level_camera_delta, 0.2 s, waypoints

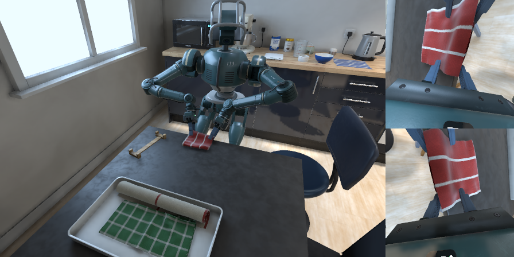R -1 692 1027, 8 75 -66, -27 -62 -74, 44. L 106 691 987, -50 74 -45, 27 63 72, 43. Base. Camera 705, 0 54 84, 100 0 0

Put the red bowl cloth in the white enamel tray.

R502495505500500501481 L502495505500500500482 B500500500
